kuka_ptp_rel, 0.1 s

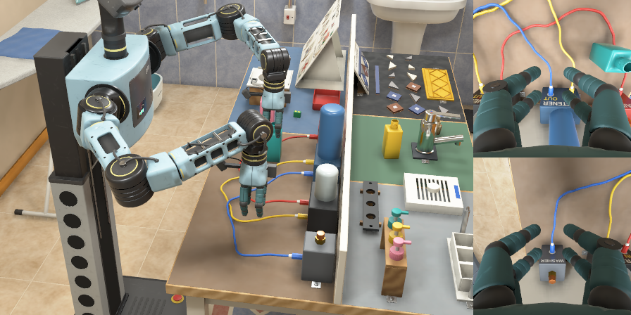R joints 78 61 -66 98 86 -105 -55, 475 -317 191, 0 0 -100, -1 100 0, 28, tips 18 -22 131, 19 22 131, -19 22 131, -19 -22 131. L joints 105 27 -100 91 104 -87 -25, 476 74 191, 0 0 -100, -3 100 0, 28, tips 18 22 131, 19 -22 131, -19 -22 131, -19 22 131. Torso joints 709. Base. Camera 650 -1605 1136, -14 84 -53, 99 16 0

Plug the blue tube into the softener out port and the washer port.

END
